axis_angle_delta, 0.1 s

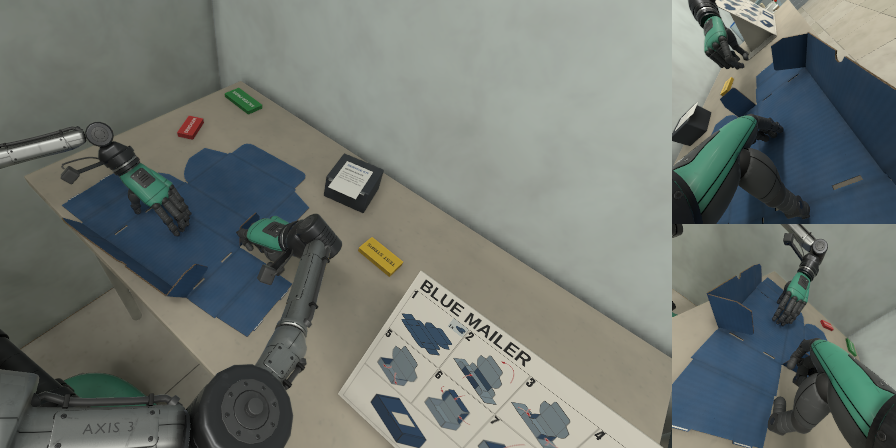R 503 -202 72, 2 13 -99, 11 98 13, 27, tips 16 18 106, 16 76 107, 6 44 74, -10 40 67, -21 39 60. L 477 81 15, 1 -3 -100, -9 99 -4, 96, tips 15 14 122, 21 -106 124, 4 -106 125, -13 -107 122, -28 -104 102. Base. Camera 136 -512 775, 59 25 -76, 52 -84 13

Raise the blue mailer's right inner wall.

right position: -1.6 -3.5 -2.2; rotation: -0.61 0.21 0.76 3.5; gripper: 2.8; thumb: 0.0 -0.1 0.0; index: 0.0 0.0 0.0; middle: 0.0 0.0 -0.1; little: 0.0 0.0 0.0
left position: -0.1 0.1 -2.1; rotation: 0.69 0.68 0.22 1.5; gripper: 8.9; thumb: -0.2 -0.6 0.1; index: 0.0 0.0 0.0; middle: -0.3 0.0 0.2
base: 0.0 0.0 0.0
